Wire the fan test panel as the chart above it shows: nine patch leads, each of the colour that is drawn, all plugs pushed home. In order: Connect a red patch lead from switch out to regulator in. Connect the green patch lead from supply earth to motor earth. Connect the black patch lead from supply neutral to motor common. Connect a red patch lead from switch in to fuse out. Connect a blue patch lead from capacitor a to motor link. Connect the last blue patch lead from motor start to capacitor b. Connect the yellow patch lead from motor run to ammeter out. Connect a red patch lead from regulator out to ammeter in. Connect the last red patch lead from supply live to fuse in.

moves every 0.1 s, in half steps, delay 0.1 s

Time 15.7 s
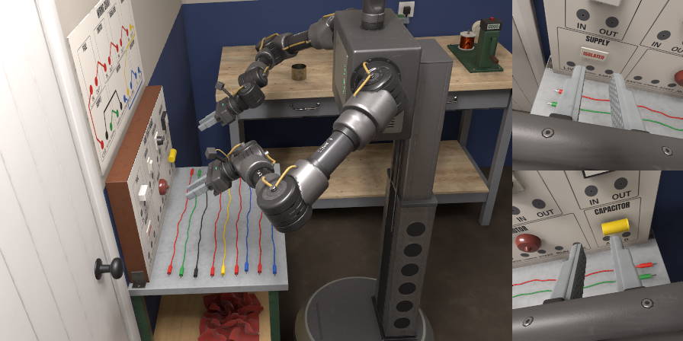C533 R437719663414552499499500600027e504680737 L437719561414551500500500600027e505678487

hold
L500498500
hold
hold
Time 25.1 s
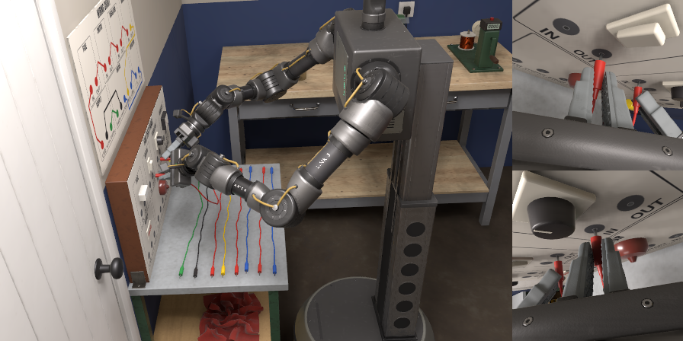C533 R409729626430552451500568573010e501703707 L410729600430553548500432574010e505708523

R474498501 L474498497
R476500501 L478500499
R476500501 L476500499502498502500
R476502499 L476502501
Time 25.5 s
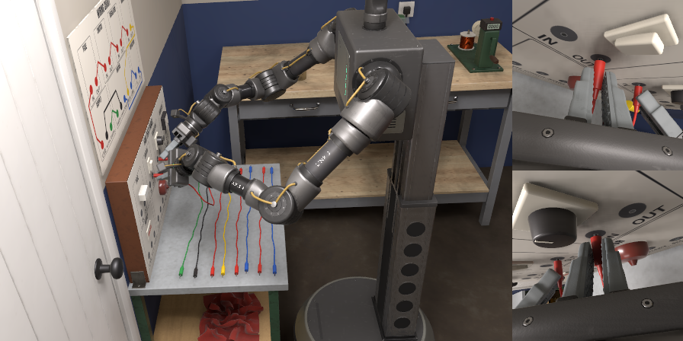C533 R407729626431553451500568573010e499702705 L409729600430553548500433574010e503707524

R480502499 L478504501
R482502499
hold
hold
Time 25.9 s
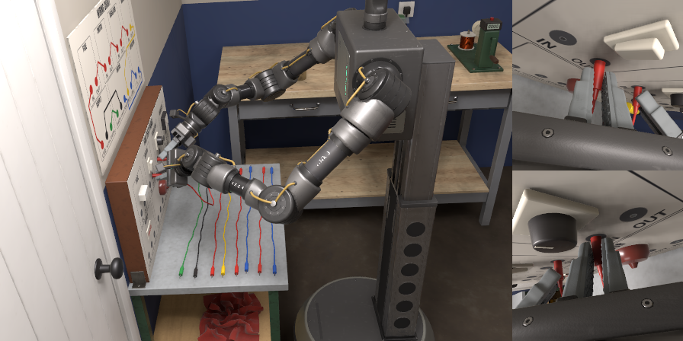C533 R407729626430553451500568573010e499702705 L408729600430553548500432574010e503707525

R490502500 L492502502
R498502498498502502516 L498502500500498502516
R500502498 L500502500
L500502500
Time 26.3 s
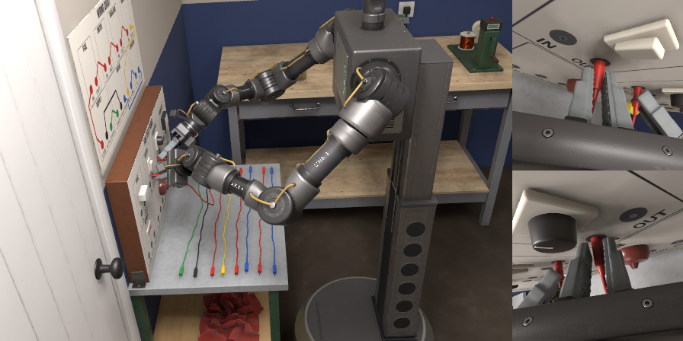C533 R406729626430552451500568573022e500702705 L408729600430552548500432574016e503707524

hold
R506496502 L506498498
R519488515504504500500 L521488487498496500500
R537480530506510500500 L537480472494490500500
